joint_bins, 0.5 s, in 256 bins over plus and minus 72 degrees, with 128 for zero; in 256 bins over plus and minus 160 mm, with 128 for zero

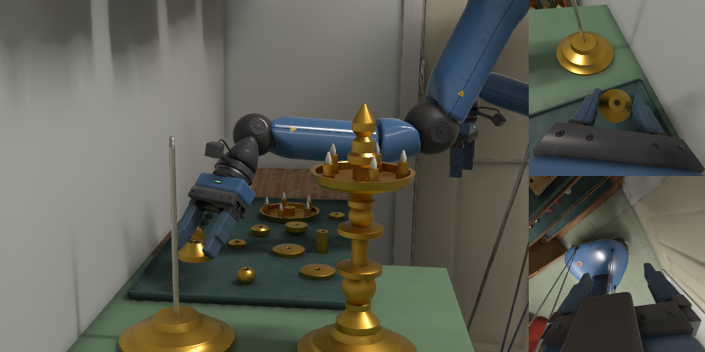R joints 0 -26 132 0 -106 0, 272 -215 843, 0 0 -100, 0 -100 0, 94. L joints 38 19 77 -33 -65 -129, 470 664 861, 9 70 -71, 99 -12 0, 57. Torso joints 693. Base. Camera -180 1589 1230, 48 -85 -22, -87 -49 0

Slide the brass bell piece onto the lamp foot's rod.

128 128 128 128 128 128 255 145 135 156 146 107 92 124 128 128 128 128
